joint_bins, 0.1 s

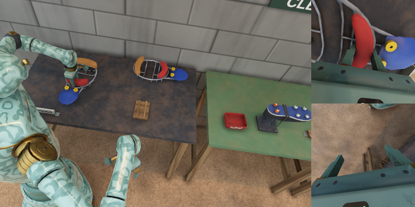R joints 50 84 -44 128 124 -113 79, 337 -379 206, 0 1 -100, -1 100 1, 110. L joints 66 61 -80 111 100 -96 -151, 411 303 75, 0 1 -100, -77 -64 0, 39. Torso joints 365. Base. Camera 112 -686 1218, 43 40 -81, 78 -62 11

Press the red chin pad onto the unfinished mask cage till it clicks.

128 128 128 128 128 127 128 255 127 127 128 127 127 129 127 68 128 128 128 128
